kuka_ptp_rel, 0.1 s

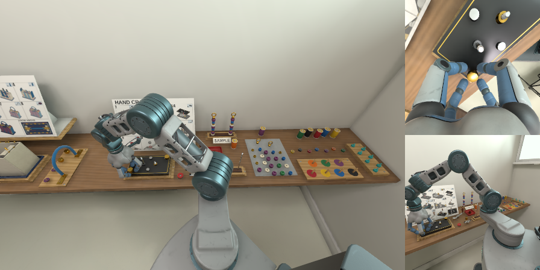R joints 42 -68 37 91 3 53 -113, 573 61 53, -1 -4 -100, -72 69 -2, 37, tips 0 -28 158, 27 0 157, 0 27 157, -28 0 158. Torso joints 567. Base. Head -43 45. Camera 0 107 742, 52 -48 -71, -68 -73 0

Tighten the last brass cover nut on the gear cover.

; hold
